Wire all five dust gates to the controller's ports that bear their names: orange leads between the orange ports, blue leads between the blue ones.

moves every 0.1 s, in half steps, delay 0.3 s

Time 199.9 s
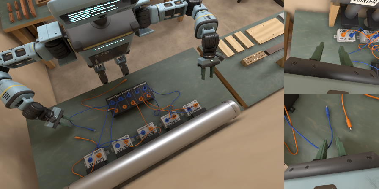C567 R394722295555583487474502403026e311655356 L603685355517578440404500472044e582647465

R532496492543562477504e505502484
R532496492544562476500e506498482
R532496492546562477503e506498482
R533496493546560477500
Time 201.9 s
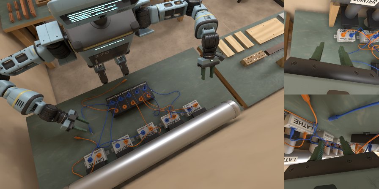C567 R424716288577559476506530595047e320653338 L603685355517578440404500472044e582647465

R504508498509508495500
R500504500504504498500
R500500500
hold
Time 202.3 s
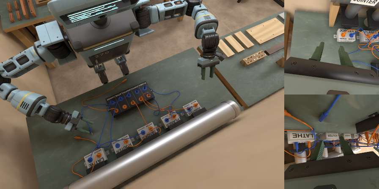C567 R428718287580555475529502596047e322654334 L603685355517578440404500472044e582647465

hold
hold
hold
hold
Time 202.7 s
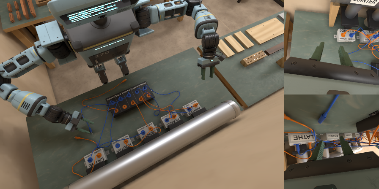C567 R428718287580555475530500595047e322654334 L603685355517578440404500472044e582647465

Re499506504
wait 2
Re499502504
Re499506504
hold
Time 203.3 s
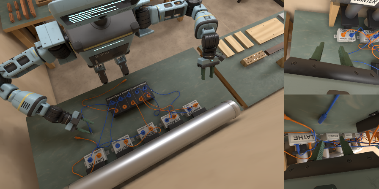C567 R428718287580555475530500595047e322655334 L603685355517578440404500472044e582648465

Re499504504
Re499506504
hold
Re499504504
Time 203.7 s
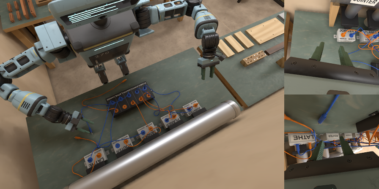C567 R428718287580555475530500595047e322656335 L603685355517578440404500472044e582648465

Re498510506
hold
Re498508506
hold
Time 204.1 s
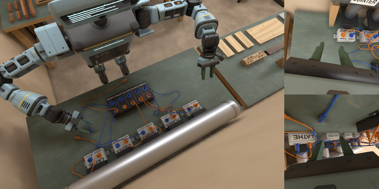C567 R428718287580554475530500595047e321657335 L603685355517578440404500472044e582647465

Re498512506
hold
hold
R501498498499498502500e499512504
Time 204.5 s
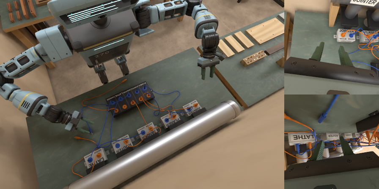C567 R428718287580554475531500595047e321658336 L603685355517578440404500472044e582647465

Re495518509
hold
Re497514508
Re497522510
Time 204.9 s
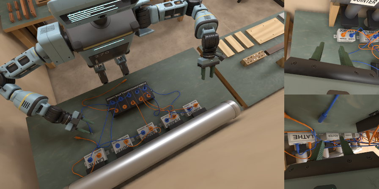C567 R428718287580555475530500595047e321661337 L603685355517578440404500472044e582647465

R500502503e499526512
Re500530513
Re501534516
Re501542518
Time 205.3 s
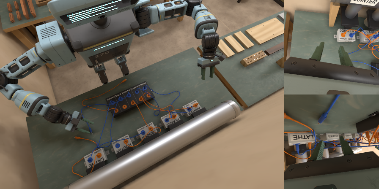C567 R428718288580555475530500595047e320666339 L603685355517578440404500472044e582647465

Re503550522
Re508558526
Re511562529
R498502499e515566529
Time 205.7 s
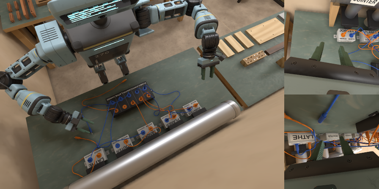C567 R428718287580555475530500595047e320672342 L603685355517578440404500472044e582647465

Re521568529
R500502500500502500497e524566528
R497504500502506501500e517546523
R494508501503512502497e507520518
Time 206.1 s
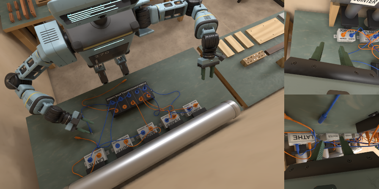C567 R428718287580555475530500595047e323685348 L603685355517578440404500472044e582647465

R491514498502522504500e506522525
R490522497500534503496e523554546
R487522497499538502500e547584567
R484522498500538500496e572602581
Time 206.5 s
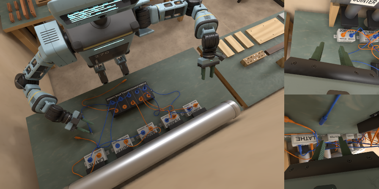C567 R427719287577556470536500593041e326695353 L603685355517578440404500472044e582647465

R484524498498538499500e588598586
R486528499497534498500e588580583
R488532499497524498500e576556569
R493540499498514499500e561538552
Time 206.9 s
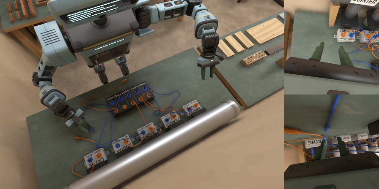C567 R424724287566557450560500580033e335711366 L603685355517578440404500472044e582647465

R498532499e543522533
R500520500500502500467e528514519
R500510500e515506509
R498506499
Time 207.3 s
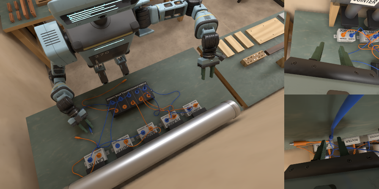C567 R422731286558555440572500569033e352724381 L603685355517578440404500472044e582647465

hold
hold
hold
hold
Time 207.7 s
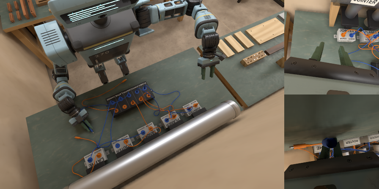C567 R423732287558554439572500569011e356726384 L603685356517578440404500472044e582647465

R498496496498498506500e502502494
R498480496494494511500e505504486
R498452496486484522500e505502471
R495432496477472536500e496496449
R496412492469460547500e465476415
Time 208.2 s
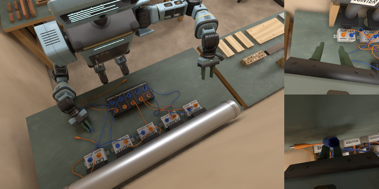C567 R422732286558555439572502569011e356726384 L603685355517578440404500472044e582647465

R496400489464450556500
R496396489461446561500
R501398488460444562500
R515404487464442560500
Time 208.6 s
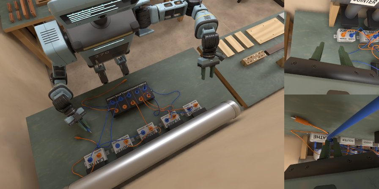C567 R421718285556558441553529579011e353724373 L603685355517578440404500472044e582647465

R528410484466442557500
R537426478468446551500e512416393
R546440477472450546500e538440408
R555450474473448545500e556450414
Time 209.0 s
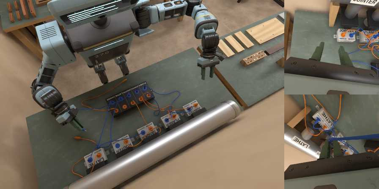C567 R422697282551566445496566575011e340705344 L603685355517578440404500472044e582647465

R569462470469440550500e571454418
R581478464468434554500
R587494459468432554500
R590512458470430552500
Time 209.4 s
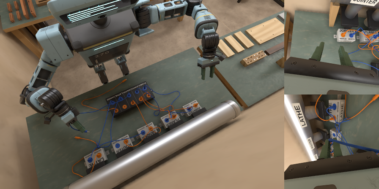C567 R431683278546572449445569547011e347690323 L603685355517578440404500472044e582647465

R589526460471428551500
R581538464472428549500
R569552470474432543500
R556566477479440537500
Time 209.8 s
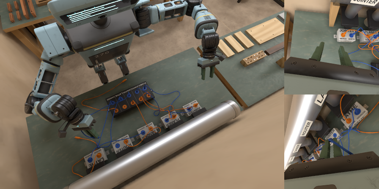C567 R450682269541579454410544495011e365682309 L603685355517578440404500472044e582647465

R537578485485456526500e528522504
R522584492491472515500
R508580496494486508500
R503564500498494503500
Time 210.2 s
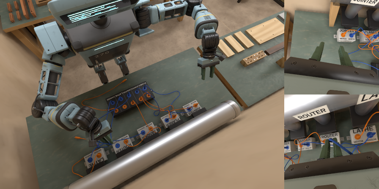C567 R466695262535584459419505441011e379680305 L603685355517578440404500472044e582647465

R500544500
R500526500
R499512502
hold
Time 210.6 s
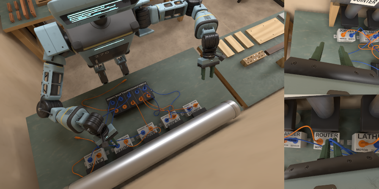C567 R468709262535585459425499434011e378685307 L603685355517578440404500472044e582647465

hold
hold
R502504501
R502508504501500498500
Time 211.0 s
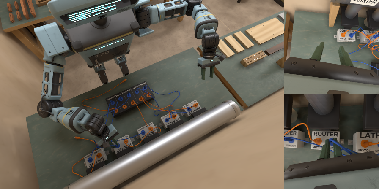C567 R467713262535585460425499434011e378687308 L603685355517578440404500472044e582647465

R502512504
R500514503500500497500
R500516503
R500514500
R500512500
